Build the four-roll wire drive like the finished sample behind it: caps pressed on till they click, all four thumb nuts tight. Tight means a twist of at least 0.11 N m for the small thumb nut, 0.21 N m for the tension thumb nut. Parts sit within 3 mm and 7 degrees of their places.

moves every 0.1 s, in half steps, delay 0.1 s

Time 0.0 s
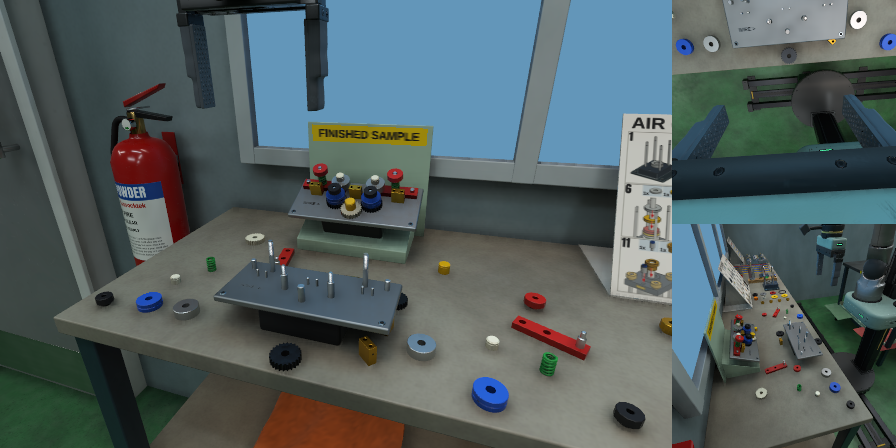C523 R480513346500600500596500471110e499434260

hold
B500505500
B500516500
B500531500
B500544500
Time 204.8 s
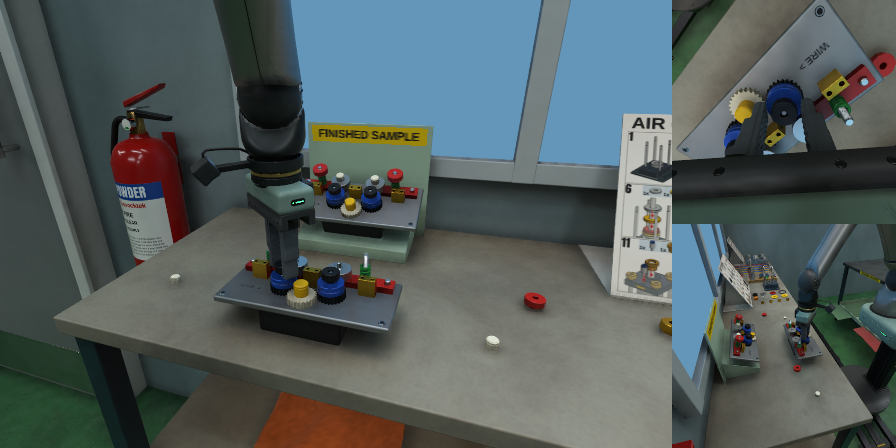C523 R480570365500600500437500577031e482448300

R500500500500408500500
R500498500501428502500
R500500500501460502500
R500502500500488500500
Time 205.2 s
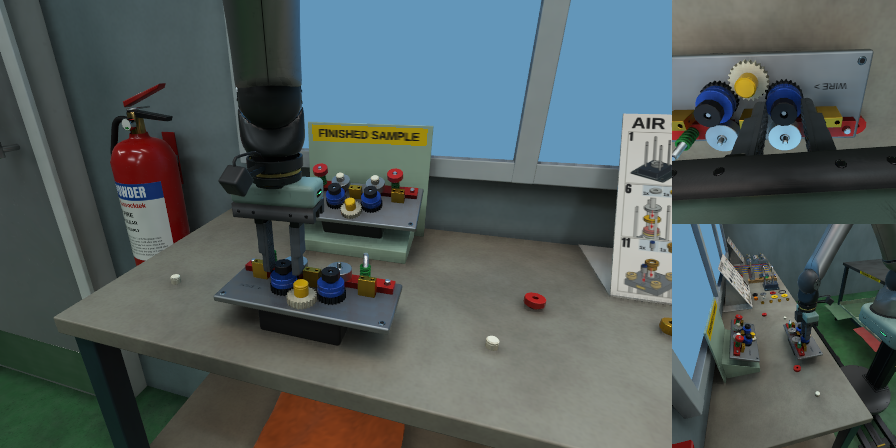C523 R480570365500600500402500518031e489449299

hold
R500500500500500500483
hold
hold
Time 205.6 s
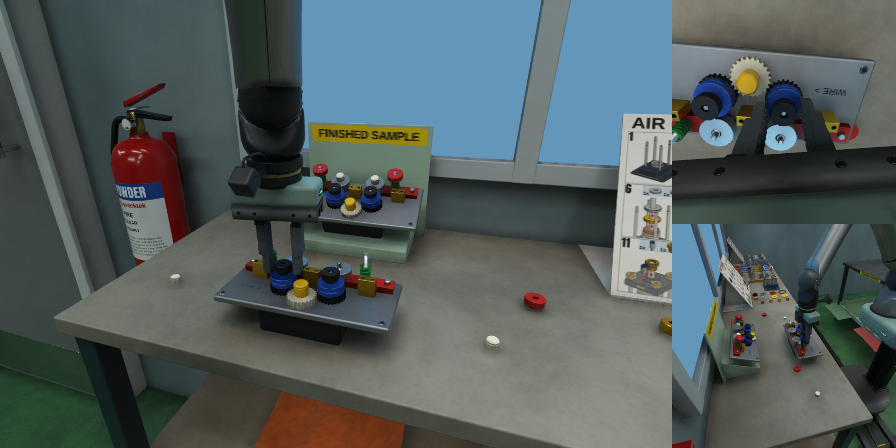C523 R480570365500600500401500513023e489450300

hold
R500500500500504500491
R500500500500518500500
R500500500500538500500
R500500500500568500500
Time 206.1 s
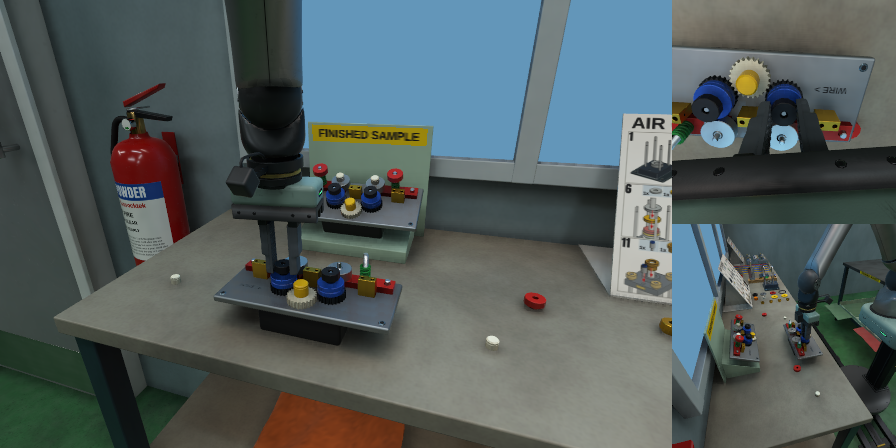C523 R480570365500600500402500519022e489449300

R500500500500594500500e464492503
R500500500500604500500
R500500500500606500500
R500500500500606500500
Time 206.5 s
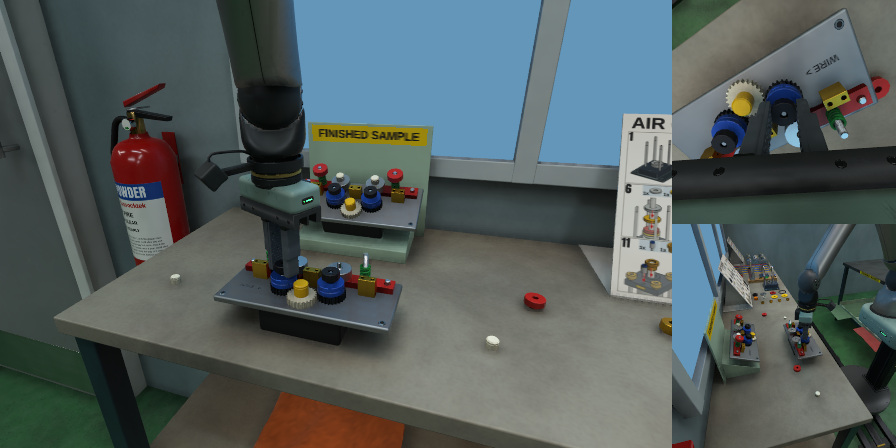C523 R480570365500600500433500575022e482448300

R500500500500606500500
R500500500500606500500
R500500500500606500500
R501500502500606500500
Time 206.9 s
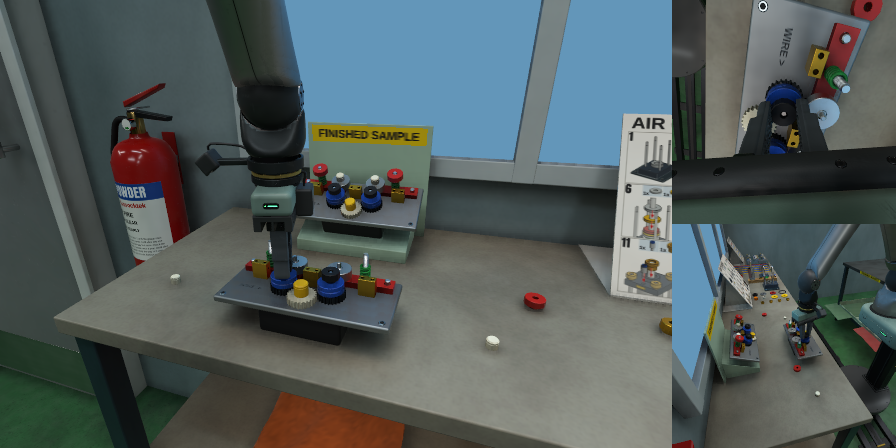C523 R480570365500600500509500600022e476447301

R501500502500606500500
R501500502500606500500
R501500502500606500500e462502506
R501500502500606500500
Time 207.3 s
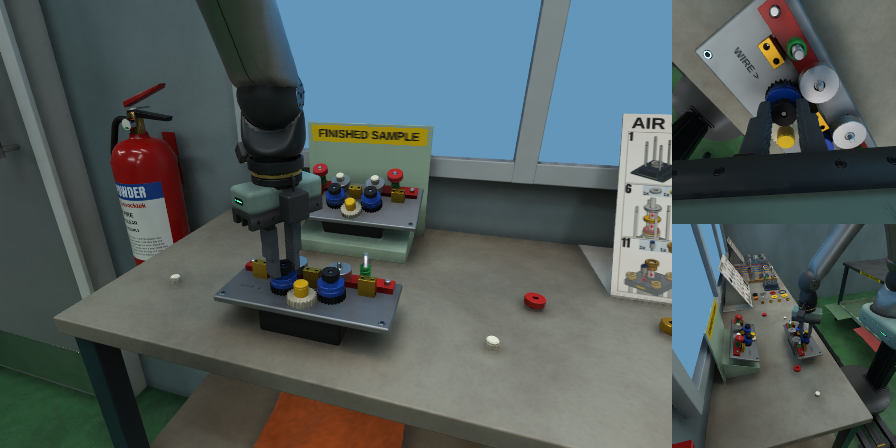C523 R480570365500600500579500561022e469447302

R501500502500606500500
R501500502500606500500
R501500502500608500500
R501500502500608500500
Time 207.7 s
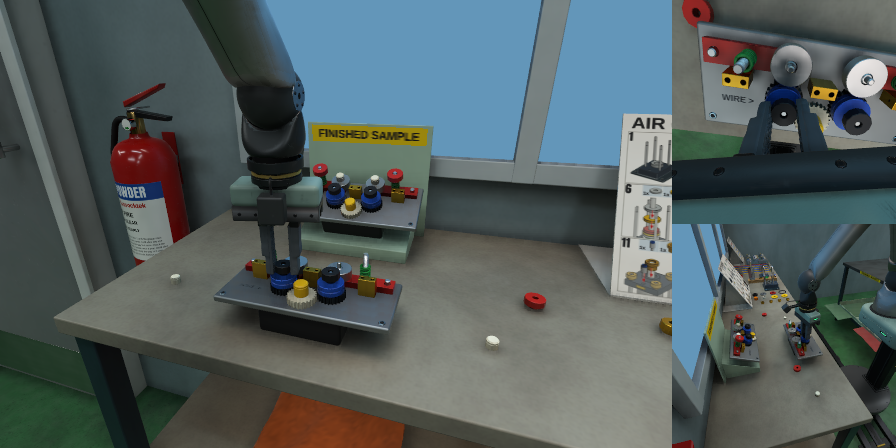C523 R480570365500600500599500484022e461448303

R501500502500606500500
R501500502500606500500
R501500502500606500500
R502500501500606500500e459512509
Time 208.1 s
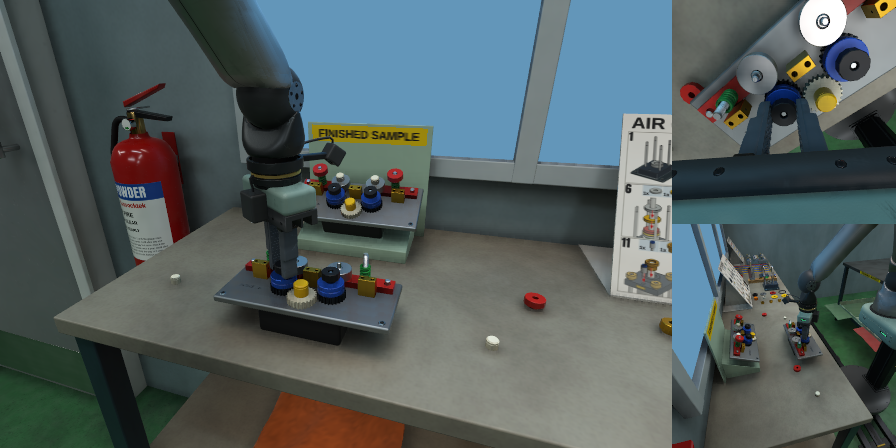C523 R480570365500600500555500416022e454450304

R502500501500606500500
R502500501500606500500
R502500501500602500500
R502500501500578500500
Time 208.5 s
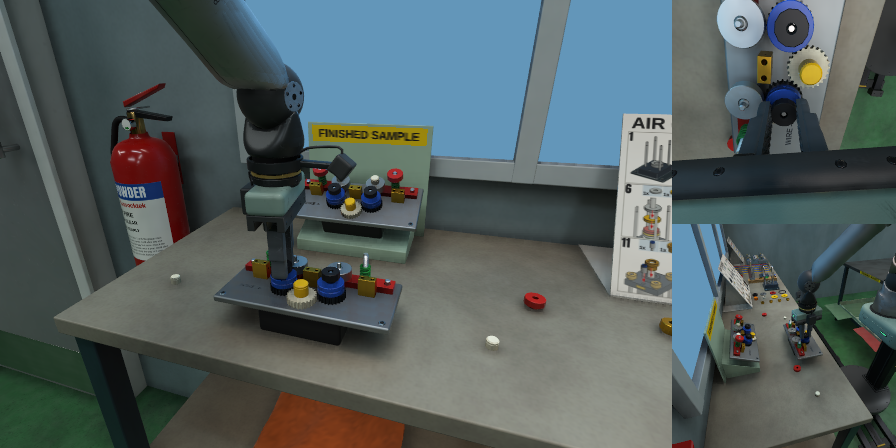C523 R480570365500600500476500403022e446452306

R502500501500550500500
R501500502501528498500
hold
hold
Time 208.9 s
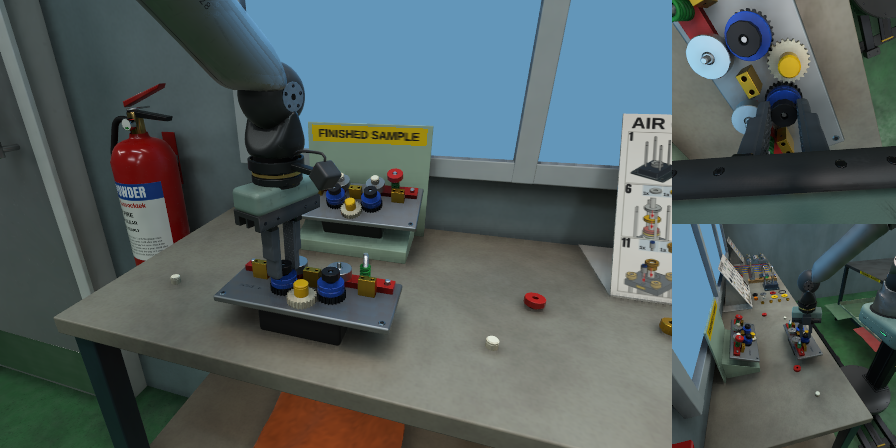C523 R480570365500600500439500421024e441454307

R501500502500502500514
R501500502500502500508
R500498500
R499488498
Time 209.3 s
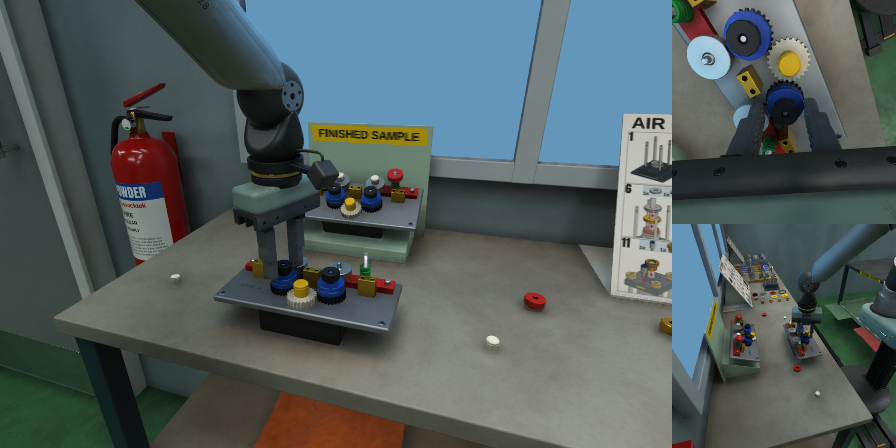C523 R480570365500600500438500422034e441454307

R502474499500498500500
R510460499500492500500
R523452500500484500500
R544470501500470500500
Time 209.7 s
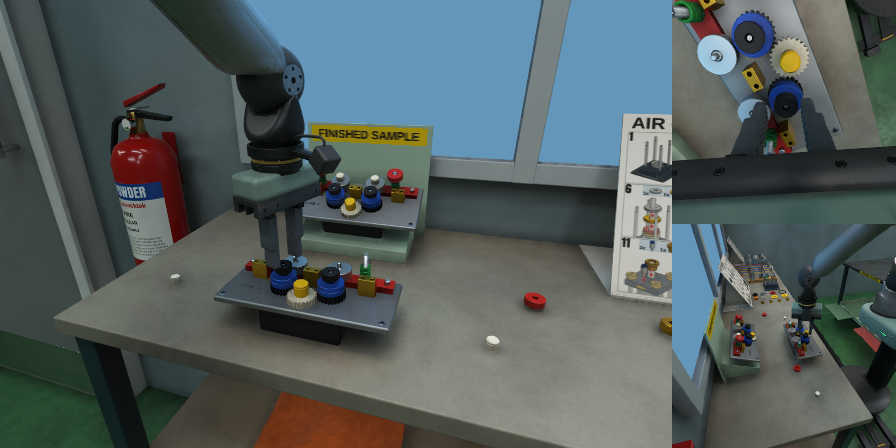C523 R481565365500600500440500420031e442452304

R566496506500458500513
R580512506500448500500
R586516505500442500500
R588516504500442500500
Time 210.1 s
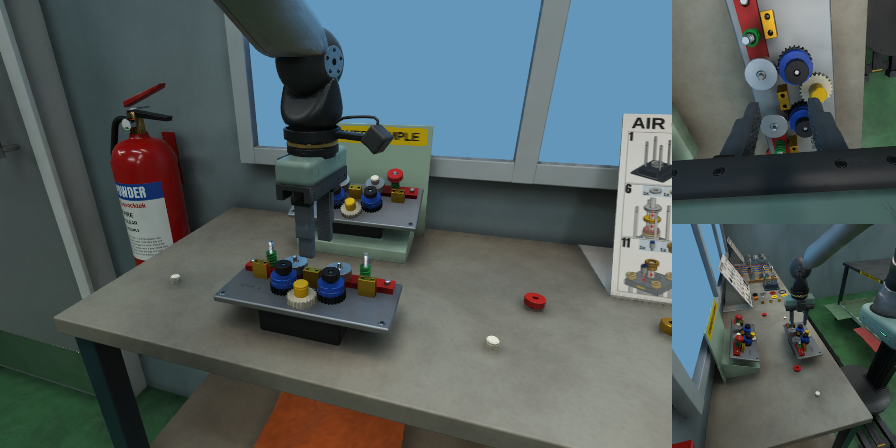C523 R494562366500600500467500406044e451451306

R588518506500442500500e558518526
R586518505500440500500e560520526
R586518505500440500500e565520520
R588518504502442499500e567522518
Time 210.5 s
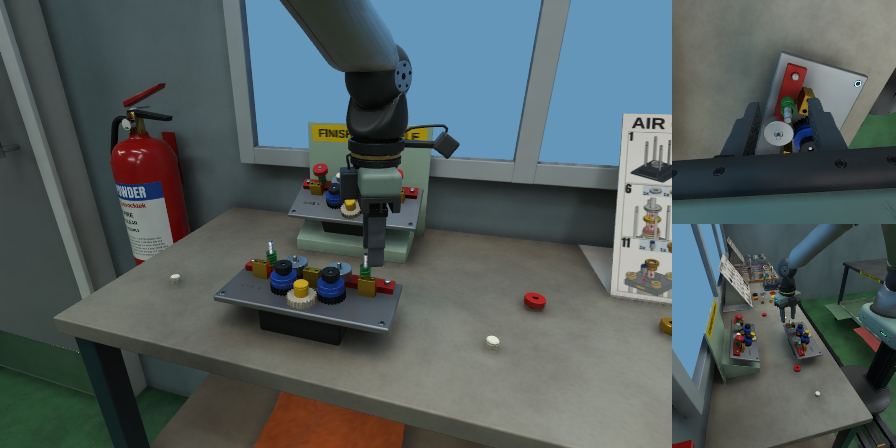C523 R514566367500600500512500401044e465455312

R588518504502442499500
R588516504500440500500
R588516506500440500500
R586518507500442500500
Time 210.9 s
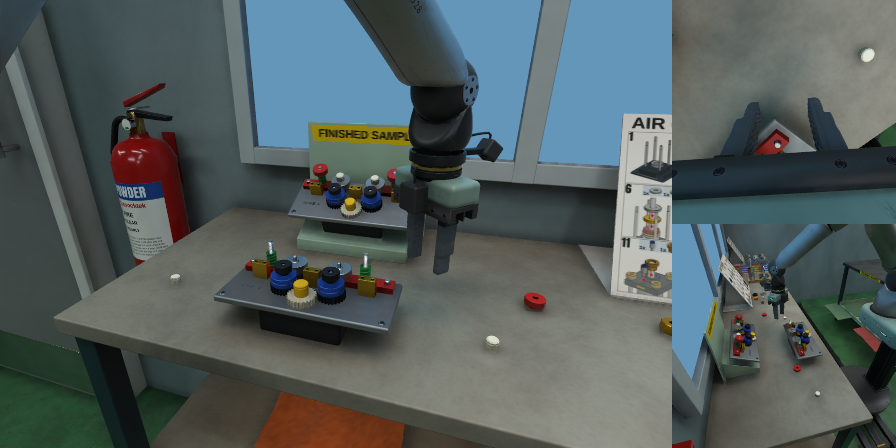C523 R534570368500600500555500416044e481460315

R586518505502442499500
R588518504502442499500
R588518504499442498500
R582518506499444498500
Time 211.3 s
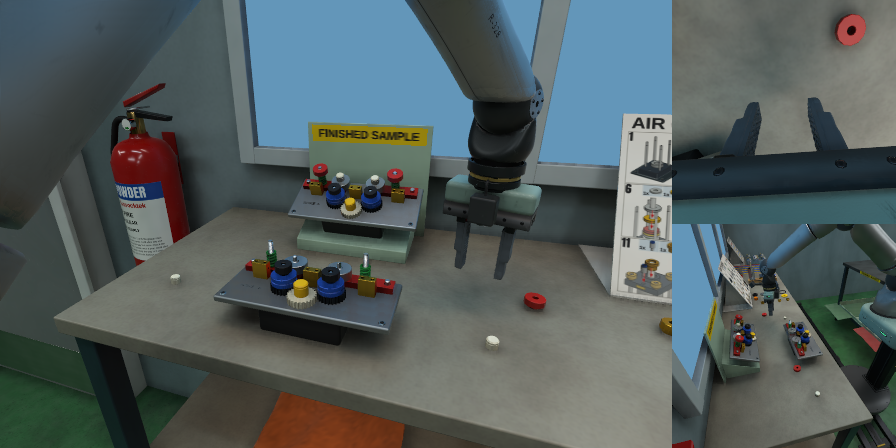C523 R553574369499600500586500449044e497468317

R573514504502450499500
R563510502502458499500
R549510504500468500500
R530508503500478500500
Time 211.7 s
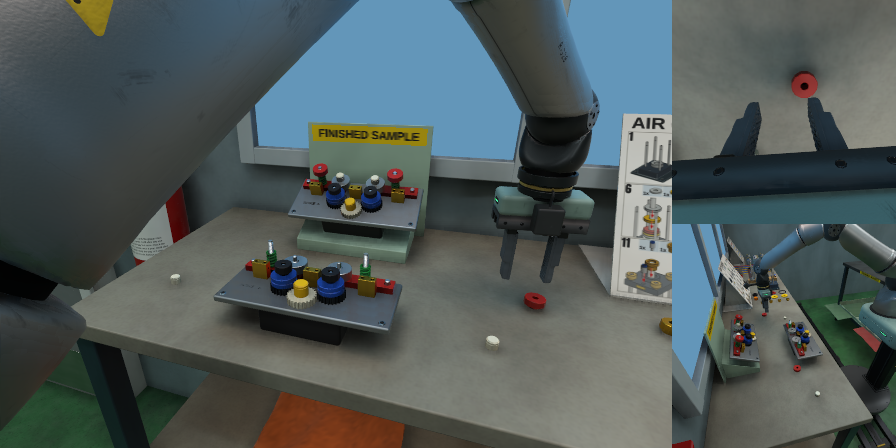C523 R570577370500600500599500485044e510477316

R519504501500488500500
hold
hold
R500500500501500498500
